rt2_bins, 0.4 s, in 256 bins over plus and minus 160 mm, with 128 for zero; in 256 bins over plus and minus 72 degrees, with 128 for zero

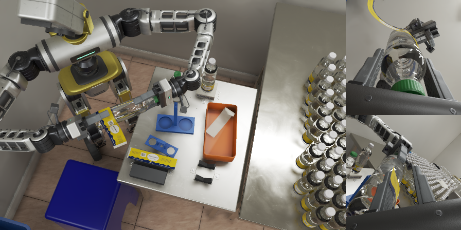R 417 -35 418, 2 100 1, 61 -2 79, 28. L 422 80 374, -1 -100 -5, 0 -5 100, 58. Base. Camera 932 -62 1393, -38 20 -90, 47 88 0

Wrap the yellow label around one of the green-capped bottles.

0 114 129 116 128 128 128 66 128 128 128 128 128 128 137 128 128 128
